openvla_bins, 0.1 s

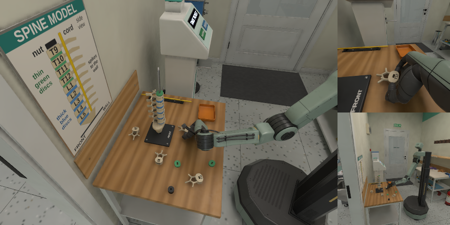R 107 106 1050, -46 32 83, 58 -60 55, 22, tips 22 27 129, 22 85 130, 8 53 80, -13 49 71. Base. Camera 825, -1 -71 -71

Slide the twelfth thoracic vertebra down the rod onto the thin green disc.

128 122 123 128 128 128 17 128 128 128 128 128 128 128 128 127 128 128 127 128 128 128
